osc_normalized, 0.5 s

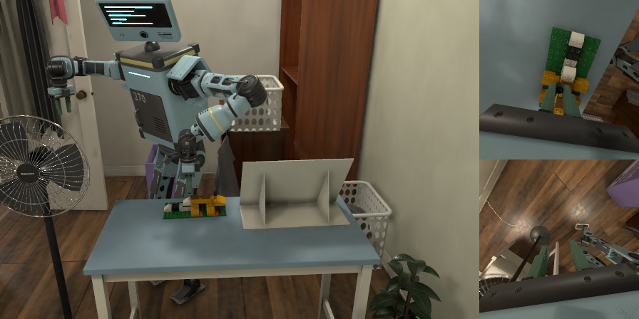R 350 -330 313, 0 0 -100, -97 -25 0, 41. L 213 449 113, 0 0 -100, -63 -77 0, 15. Base. Camera 1109 1607 828, -66 -65 -38, -70 71 0

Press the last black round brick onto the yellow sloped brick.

[0.000, 0.000, 0.000, 0.000, 0.000, 0.000, 0.26, -0.438, 0.374, -0.048, 0.000, 0.000, 0.000, 1.00, 0.000, 0.000, 0.000]
